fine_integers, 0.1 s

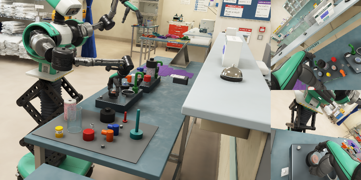R 443 -138 81, 0 0 -100, -69 72 0, 52, tips 14 14 124, 24 81 125, 6 81 126, -10 40 64, -21 39 58. L 427 252 446, 0 0 -100, -100 0 0, 96, tips 15 12 123, 21 -106 124, 4 -106 125, -13 -107 122, -28 -104 102. Base. Camera 818 -1459 575, -18 93 -33, 97 21 8
44347,-13804,8050,11714,-29137,-9,5245,1434,1354,12440,2371,8083,12541,607,8115,12552,-954,4011,6396,-2091,3922,5788,42659,25219,44642,-22217,22170,50,9600,1507,1201,12308,2108,-10567,12423,399,-10620,12530,-1252,-10691,12154,-2813,-10441,10220,0,0,0

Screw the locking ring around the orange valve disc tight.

44287,-13853,8007,4738,-31042,3,3745,1685,3348,12143,2276,6987,12448,606,6828,12256,-957,4015,6212,-2031,3920,5576,42631,25233,44684,-22212,22167,45,9600,1507,1201,12308,2108,-10566,12423,399,-10619,12530,-1252,-10691,12154,-2813,-10440,10220,-7,11,1
